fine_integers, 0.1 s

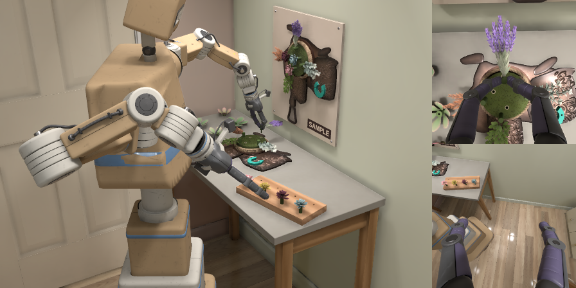R 262 -390 411, 53 42 -74, 61 -79 -1, 126, tips 0 -74 146, 0 74 147. L 356 683 91, 27 16 -95, 53 -85 1, 5, tips 0 12 145, 0 -10 146. Base. Camera 256 -1435 983, -4 91 -42, 100 3 -3
26249,-39048,41113,-25769,-8659,-9960,12610,0,-7438,14612,0,7363,14674,35555,68337,9075,-29083,-8282,-4718,468,0,1151,14514,0,-978,14582,0,0,0

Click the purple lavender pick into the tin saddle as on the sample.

26252,-39034,41117,-25762,-8658,-9974,12610,0,-7436,14613,0,7360,14675,35632,68296,8522,-29081,-8279,-4727,0,0,-761,13543,0,1869,12947,0,-1,-2
